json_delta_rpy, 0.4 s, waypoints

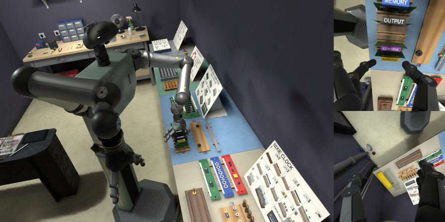R 429 -525 585, 0 0 -100, 0 100 0, 126, tips 0 -75 145, 23 74 147, 0 74 147, -23 74 147. L 355 154 123, 0 -1 -100, 88 47 0, 60, tips 0 40 145, 23 -102 129, 0 -38 147, -23 -102 129. Base. Camera 789 -895 1188, -35 73 -59, 93 34 -13

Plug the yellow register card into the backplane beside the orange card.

{"right": {"position": {"x": 0.0, "y": 0.1, "z": 0.0}}, "left": {"position": {"x": 0.7, "y": -0.6, "z": -12.5}, "rotation": {"roll": 1.1, "pitch": 0.9, "yaw": 0.0}, "grip": 0.44, "thumb": {"thumb_x": 0.0, "thumb_y": -3.0, "thumb_z": 0.0}, "index": {"index_x": 0.0, "index_y": 0.3, "index_z": 0.4}, "middle": {"middle_x": 0.0, "middle_y": 4.0, "middle_z": 0.0}, "ring": {"ring_x": 0.0, "ring_y": 0.1, "ring_z": -0.1}}, "base": {"forward": 0.0, "left": -0.1, "turn_left": 0.0}}
